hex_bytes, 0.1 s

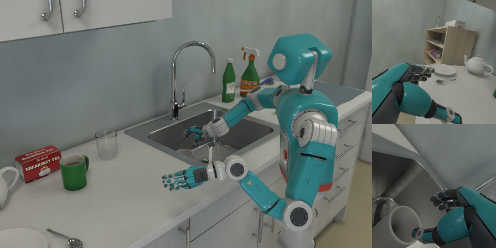R 14 689 1434, -40 90 19, -69 -43 59, 44, tips 10 4 82, 14 58 83, 4 57 83, -8 58 80, -18 59 72. L -32 526 883, -79 39 47, 57 21 79, 63, tips 10 8 81, 14 -69 82, 3 -70 83, -8 -70 80, -19 -69 68. Camera 857, 0 39 92, 100 0 0

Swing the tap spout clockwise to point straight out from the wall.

7F788A6FE7CF8598C24D4800800800800800800800800800800800800800800800800800800800800800000800800800800800800800800800800800800800800800
